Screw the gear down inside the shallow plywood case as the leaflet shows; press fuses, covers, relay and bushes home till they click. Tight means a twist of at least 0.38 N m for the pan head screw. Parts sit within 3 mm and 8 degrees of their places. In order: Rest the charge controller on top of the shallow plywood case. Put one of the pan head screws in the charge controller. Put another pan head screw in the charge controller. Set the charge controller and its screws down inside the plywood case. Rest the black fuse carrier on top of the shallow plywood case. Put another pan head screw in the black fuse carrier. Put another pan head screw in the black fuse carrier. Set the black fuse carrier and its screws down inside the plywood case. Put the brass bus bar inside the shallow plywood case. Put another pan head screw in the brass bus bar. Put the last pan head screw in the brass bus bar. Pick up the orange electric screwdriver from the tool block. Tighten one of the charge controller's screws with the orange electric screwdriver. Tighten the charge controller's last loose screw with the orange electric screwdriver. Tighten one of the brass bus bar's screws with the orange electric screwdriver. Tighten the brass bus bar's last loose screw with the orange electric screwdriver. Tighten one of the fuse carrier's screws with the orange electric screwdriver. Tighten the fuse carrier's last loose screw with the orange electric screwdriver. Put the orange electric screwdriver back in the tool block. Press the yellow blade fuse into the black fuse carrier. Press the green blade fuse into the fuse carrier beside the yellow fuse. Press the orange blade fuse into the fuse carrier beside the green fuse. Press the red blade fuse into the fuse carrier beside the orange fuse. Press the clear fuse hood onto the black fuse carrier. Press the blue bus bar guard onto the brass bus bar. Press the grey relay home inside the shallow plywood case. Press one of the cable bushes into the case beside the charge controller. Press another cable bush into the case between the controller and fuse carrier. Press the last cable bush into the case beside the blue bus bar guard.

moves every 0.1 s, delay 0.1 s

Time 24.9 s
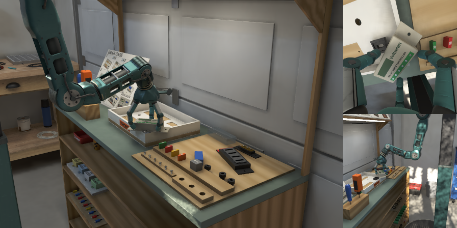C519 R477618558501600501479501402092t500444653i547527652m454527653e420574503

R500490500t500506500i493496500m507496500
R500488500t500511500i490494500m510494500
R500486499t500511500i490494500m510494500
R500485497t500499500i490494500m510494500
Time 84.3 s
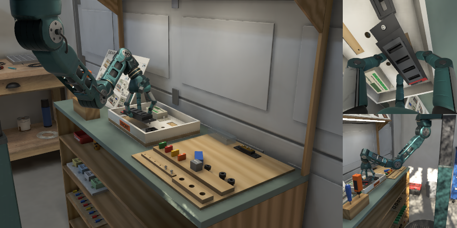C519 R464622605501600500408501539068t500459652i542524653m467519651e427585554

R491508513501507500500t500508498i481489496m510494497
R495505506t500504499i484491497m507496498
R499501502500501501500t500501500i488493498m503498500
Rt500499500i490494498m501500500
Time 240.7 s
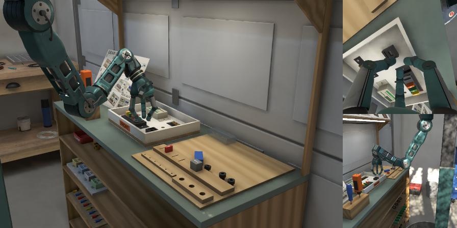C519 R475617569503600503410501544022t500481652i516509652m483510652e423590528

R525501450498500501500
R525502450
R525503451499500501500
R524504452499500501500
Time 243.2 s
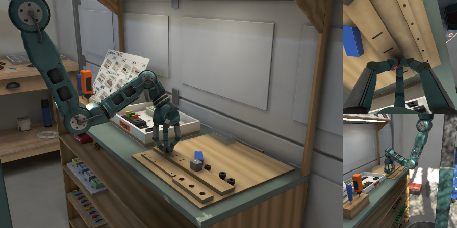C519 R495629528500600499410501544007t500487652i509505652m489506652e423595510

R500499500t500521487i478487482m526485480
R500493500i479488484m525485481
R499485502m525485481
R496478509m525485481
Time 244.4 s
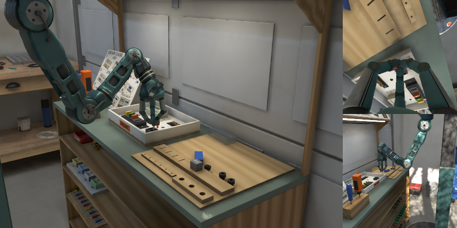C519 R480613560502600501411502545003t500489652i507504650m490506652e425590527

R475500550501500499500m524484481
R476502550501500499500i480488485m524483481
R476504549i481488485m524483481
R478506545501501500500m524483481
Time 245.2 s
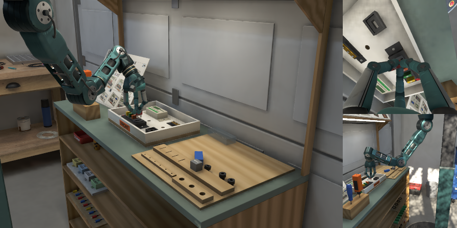C519 R462618596504600501411503546003t500489652i507504650m490506652e420582546

R499502502t499520488m524483481
Rt499520488m524482481
Rt499520488i481489486m524482481
Rt499520488m524482481
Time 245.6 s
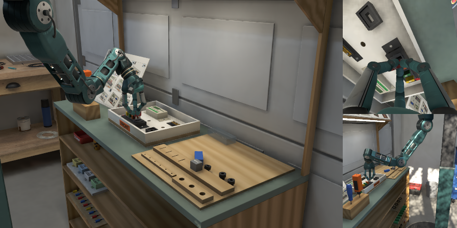C519 R461619597505600502411503546003t500489652i507504650m490506652e419582546

Rt499520488m524482481
R500503500500499500500t499520488m524482481
R500508500501498499500t499520488m524482481
R499510500t499521488m524482481
R499509500t499521488m523482481
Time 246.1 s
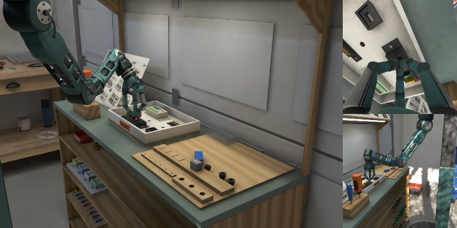C519 R461621597506600503411504545003t500489652i507504650m490506652e419583545

R500506500t499521487m524481480
Rt499521487m524481480
Rt499521487m524481480
R500502500t499521487m524481480
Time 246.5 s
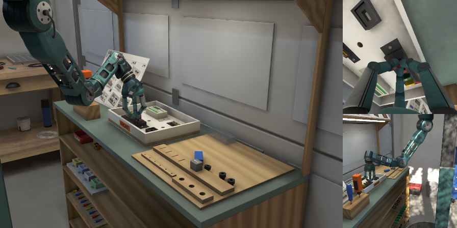C519 R461623598506600503411504545003t500489652i507504650m490506652e419583545

Rt499521487m524481480
R500503500t499520488i482489487m524481481
R500506499t499520488i482489487m524481481
R500509499t499520487m524481480
R500510500t499521487m524481480
R500511500t499520488i482489487m523481481
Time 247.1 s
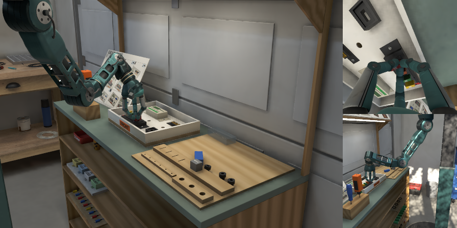C519 R461624597506600503411504545003t500489651i507504650m490506652e418584544

R500512500t499520488i482489487m523481481
R501513500t499520487i482489487m523481481
Rt499521487i482489487m522481481
Rt500520488i478488483
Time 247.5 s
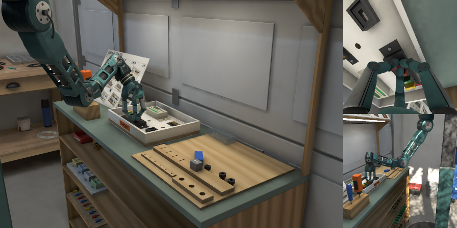C519 R461625597506600505411504545003t500489651i507504650m491505651e418584543

R500510501
hold
R500507501
R500503500
R500501500t500510495i489493493m513492492
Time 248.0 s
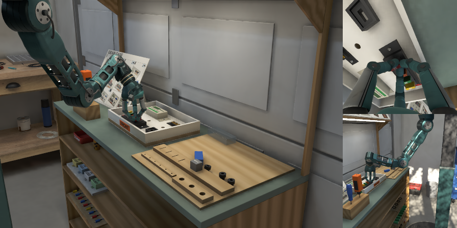C519 R461625597506600505411503545003t500489651i507504650m491505651e418584543

Rt500499500i499500500m501500500
R500501500i501500500m499500500
Rt500499500i501501500m499501500
Rt500499499i502501499m499501499
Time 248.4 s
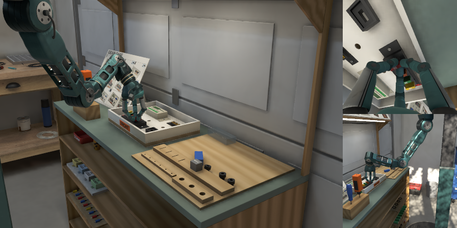C519 R461625597506600504411504545007t500487652i508505651m489506652e418584544

Rt500498499m498501499
Rt500498500i502501500m497502500
Rt500498500
R500497501t500499500m496502501
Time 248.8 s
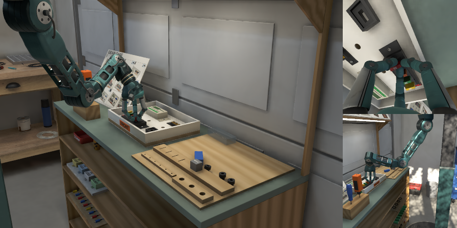C519 R461625597506600503411504545010t500484652i510506651m489506650e418584543

R500490501t500501500m496502501
R501485502499500500500t500499500i502501501m497502501
R502483501499500501500t500504499i496497498m506497498
R504486502498501503500t500511495i487492492m516491492
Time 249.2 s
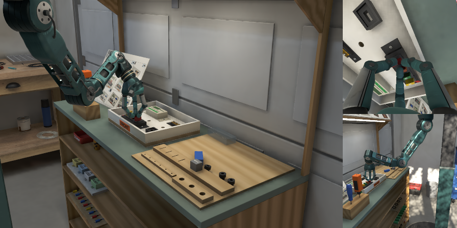C519 R461620598505600503411503545012t500484651i511506651m486508651e419583545

R507492504497501505500t500501501i502501501m501499501
R507498505498501504500t500502499i497498499m503499499
R504500503499501502500t500496503i506504504m495503504
hold
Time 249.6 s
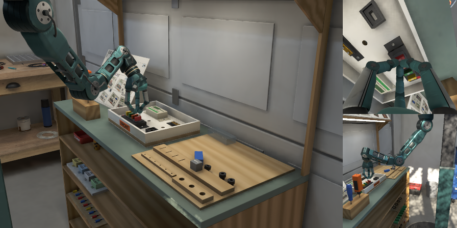C519 R464618599500600500411500546003t500489650i507504650m491505650e423579549

hold
hold
hold
R500502500t500503500i498499500m503498500
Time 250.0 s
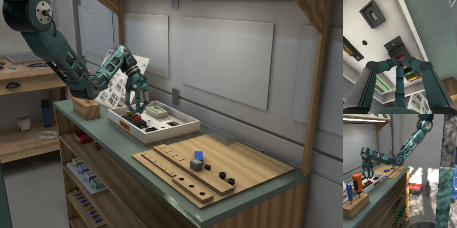C519 R463618599500600500411500546011t500486653i512507652m488507653e423579549

Rt500505500i496498500m505497500
R500501499t500505500
R500501499t500505500i496497500m505497499
R500503500t500505500i496497500m505497499
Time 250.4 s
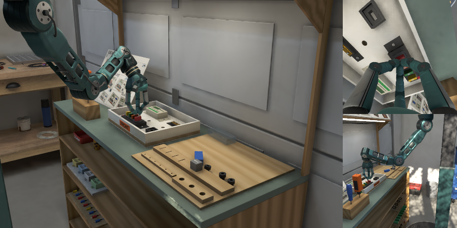C519 R463618599500600500411500546002t500491653i508505653m492504653e423579549

R500506500i496497500
R500508500t500504498i496497497m505497497
R500508500t500506497i494496496m507496496
R500507500m507496496
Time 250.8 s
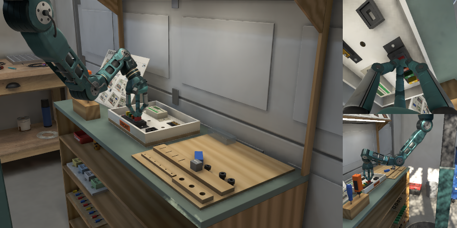C519 R463621599500600500411500546000t500492653i507504653m494504653e422579549

R500509499
R500511499t500509495i489494494m511494494
R500513499t500513493i485491491m516491491
R500514499
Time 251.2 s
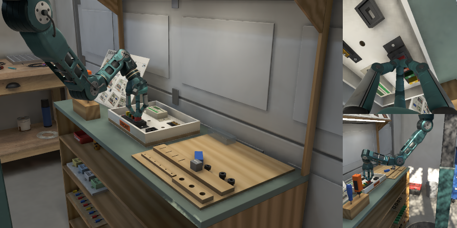C519 R464622599501600501411500546000t500493653i506504652m494503652e422579549

Rm516491491
Rt500513493
hold
R500512499
R500507499
R501501500m515491491
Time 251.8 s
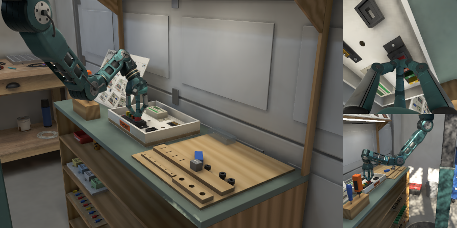C519 R464622599501600501411500546000t500493653i506504652m494503652e422579549

R501494500t500499498i498499497m502499497
R503488499500500500500t500475501i521512501m478512501
R511484495t500457500i537521500m463522500
R519484492501500499500i536521501m463521501
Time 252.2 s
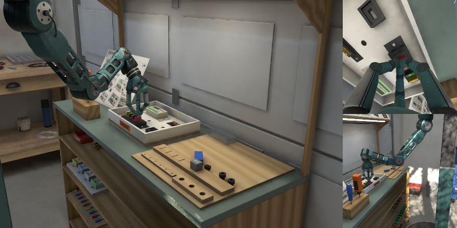C519 R465618599500600500411500546019t500479653i515508652m486508653e424579549

R527485490t500477498
R532485488501501499500t500492499
R534485488501501498500
R534485487
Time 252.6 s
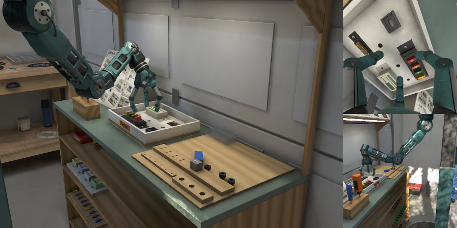C519 R477612594501600502412501547086t500448652i544526653m455526653e430577548

R534485487501501498500
R534486487
R534486486501500498500
R534486487501500498500
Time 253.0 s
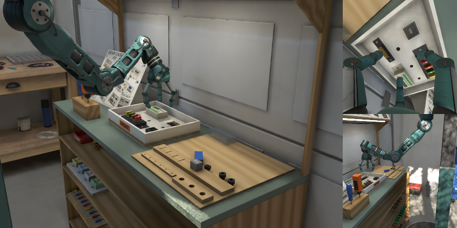C519 R492605589504600503412502548088t500448653i545526653m455526653e438573547

R534486487501501498500
R535486487501501498500
R535486487501501498500
R534486487501501498500
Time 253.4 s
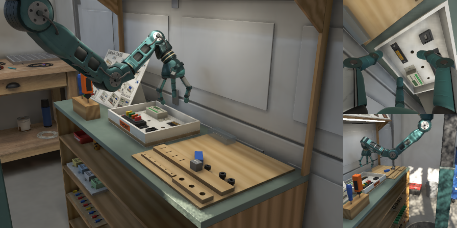C519 R507599583506600504413503548088t500448653i545526653m455526653e447568546

R534486487501501498500
R534486487501500498500
R535486487502500498500
R535486487502501498500
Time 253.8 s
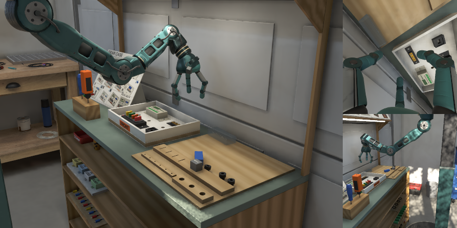C519 R522593578508599506413505549088t500448653i545526653m455526653e456561544

R535486487501501498500
R534487487501501498500
R533487487
R531488488501500498500
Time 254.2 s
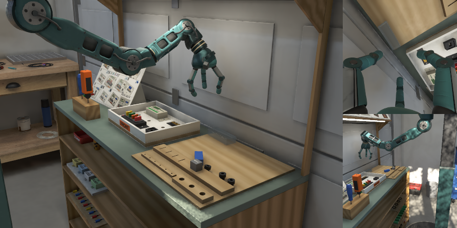C519 R537587572510599507414505550088t500448653i545526653m455526653e465551542

R526489490501500498500
R522491492501501498500
R517493494
R512495495
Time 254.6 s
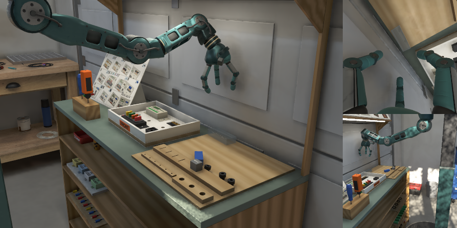C519 R548583568512599508414506551088t500448653i545526653m455526653e471542540

R506497498
hold
R500500500
hold
hold
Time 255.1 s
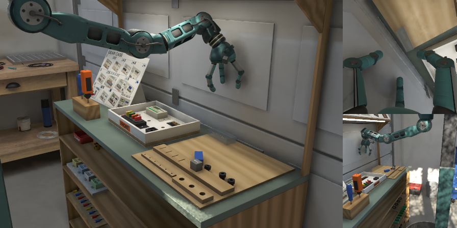C519 R550582567513599508414507551088t500448653i545526653m455526653e472540539

R500503500e500505500
R500509500e500510500
R500515500e500516500
R500520500e500521500
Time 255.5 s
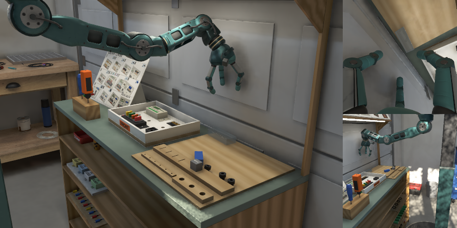C519 R550586567513599508414507551088t500448653i545526653m455526653e472544539

R500525500e499525499
R500529500e499526499
R500529500e499526499
R500525500e499524500
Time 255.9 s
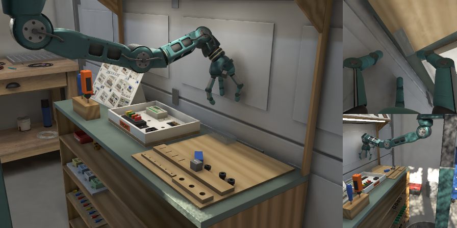C519 R550598567513599508414507551088t500448653i545526653m455526653e471555539

R500523500e500523500
R500522500e500523500
R500523500e500523500
R500521500e500523500
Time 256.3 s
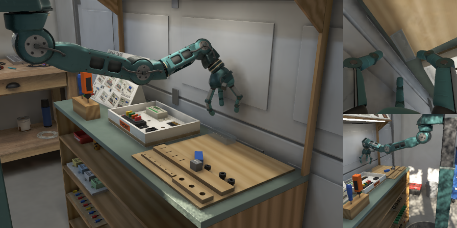C519 R550608567513599508414507551088t500448653i545526653m455526653e471565539

R500523500e500523500
R500522500e500523500
R500522500e500523500
R500521500e500523500
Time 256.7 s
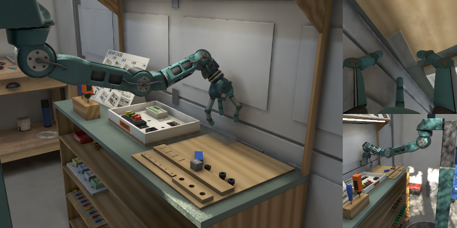C519 R550618567513599508414507551088t500448653i545526653m455526653e471575539

R500519500e500522500
R500513500e500517500
R500506500
hold
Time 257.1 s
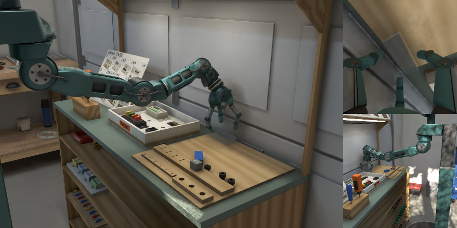C519 R550623567513599508414507551088t500448653i545526653m455526653e472582539

hold
hold
hold
R500502501
R502507502
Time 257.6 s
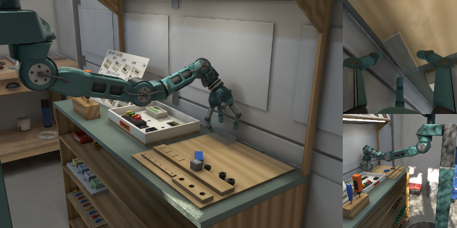C519 R550623567513599508414507551088t500448653i545526653m455526653e472581539

R504513504
R503516503501500499500
R501517501t500503500i498499500m502499500
R501514500t500508500i493496500m507496500
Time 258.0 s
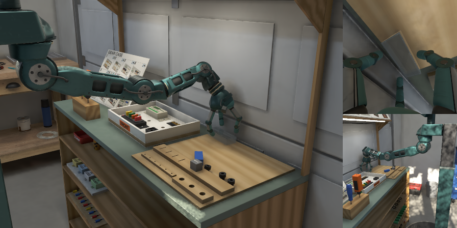C519 R551629568513599509414507551088t500448653i545526653m455526653e472581539

R501510500t500512500i490494500m510494500
R500505500t500511500i490494500m510494500
Rt500503499i496498499m504498499
Rt500506499i492495498m508495498
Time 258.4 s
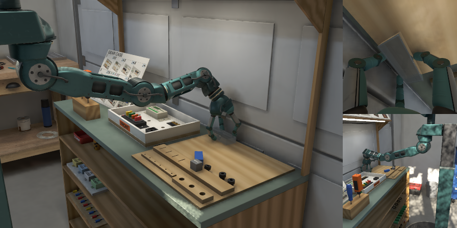C519 R551632568513599509414507551067t500459653i537521653m464521653e471582539

Rt500510497i486492496m513493496
Rt500511497i485491496m513492496
Rt500510498i482490496m513493497
hold
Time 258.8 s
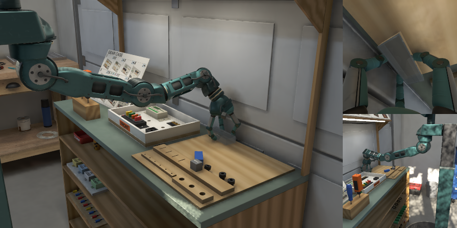C519 R552633568513599509414507551060t500464651i536521652m468518651e471582539

Ri483490496m510495498
Rt500508498m511494497
hold
Rt500507498i484491496m510494497
hold
Rt500506498i485491496m509495497
R500497500
R500492500e500490501
